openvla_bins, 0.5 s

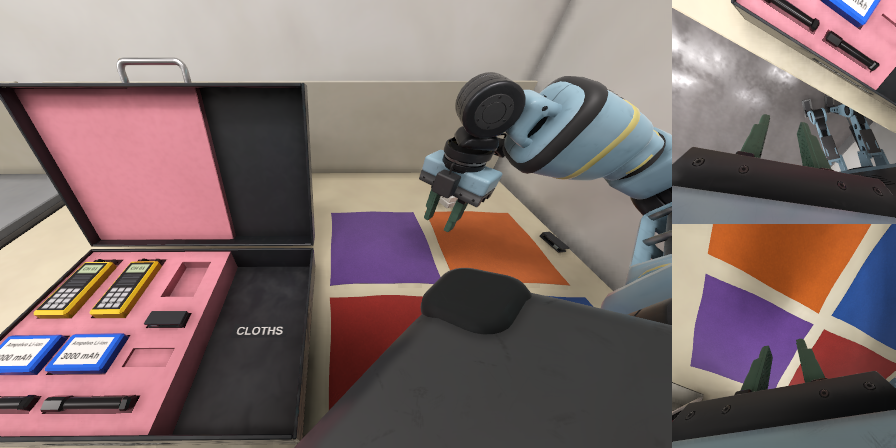R 208 -10 449, 0 74 67, 62 53 -58, 35. L -377 252 115, 0 74 68, 97 -17 19, 40. Base. Head -40 42. Camera 429, 0 -74 -67

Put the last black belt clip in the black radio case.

181 116 145 128 181 175 81 128 128 128 128 128 128 92 128 128 128 128 128
